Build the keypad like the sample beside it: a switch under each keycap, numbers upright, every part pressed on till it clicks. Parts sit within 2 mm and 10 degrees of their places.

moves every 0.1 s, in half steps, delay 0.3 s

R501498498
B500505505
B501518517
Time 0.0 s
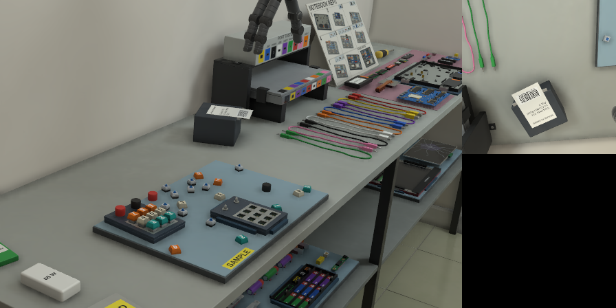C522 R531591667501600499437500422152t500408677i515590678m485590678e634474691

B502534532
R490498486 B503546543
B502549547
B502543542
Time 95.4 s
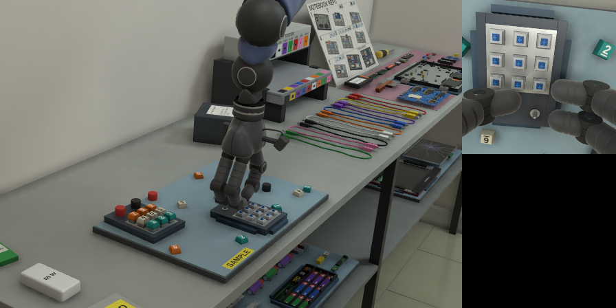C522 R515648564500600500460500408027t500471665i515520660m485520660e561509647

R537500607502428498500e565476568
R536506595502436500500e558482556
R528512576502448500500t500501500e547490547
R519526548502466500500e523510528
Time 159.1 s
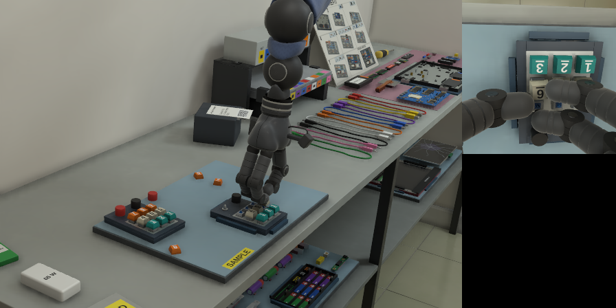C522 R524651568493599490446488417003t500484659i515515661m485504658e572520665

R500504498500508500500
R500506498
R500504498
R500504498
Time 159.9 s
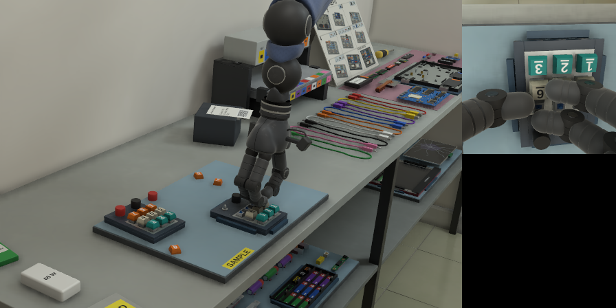C522 R523652568494599490443488419003t500484659i515515661m485504658e572522665

Rt500500499i500499500
Rt500498500i500502500m500502500
Rt500497500i500503500m500503500
Rt500495500i500505500m500507500
Rt500498500i500503500m500509501
Ri500501500m500509501
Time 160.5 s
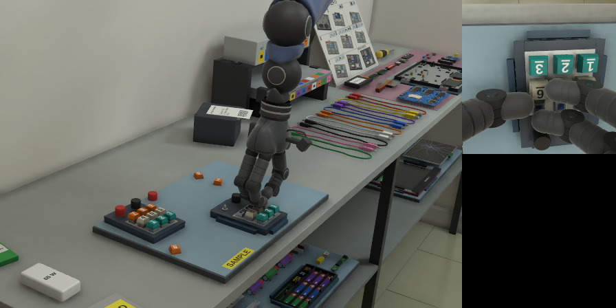C522 R524652568493599490443488419004t500483659i515515661m485505658e572522665

Rt500501500i500499499
Rt500501500m500504501
hold
Ri500499500
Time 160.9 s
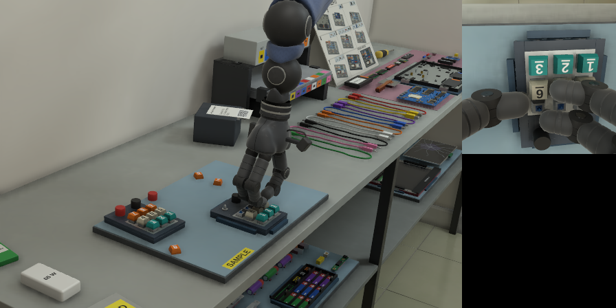C522 R524652568493599490443488419013t500480659i515519661m485514659e572522665

hold
R502494498
R504488498
R504486498500480500500
R502490500502446500500e502482498
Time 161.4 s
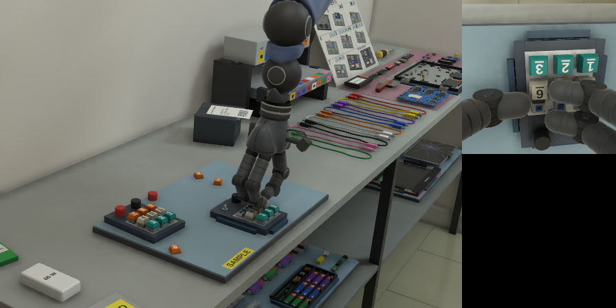C522 R524652568493599490443488419013t500481659i515517660m485517660e572522665

R500494500502418500500e497476490
R502498500502408500500
R504498500500408500500e495476486
R504498502500408500500
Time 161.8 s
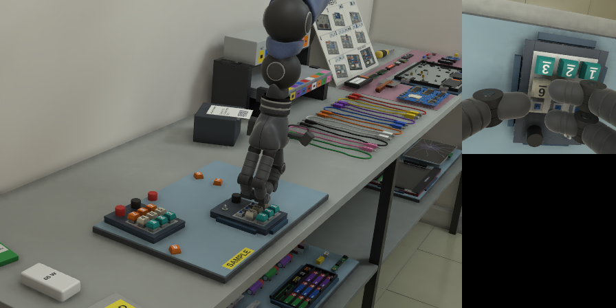C522 R524650568497599489472489405013t500481659i515517660m485517660e572518664

R504498502502408500500
R504498500502406500500e483468470
R502498500502408500500
R504498500502408498500e480462460
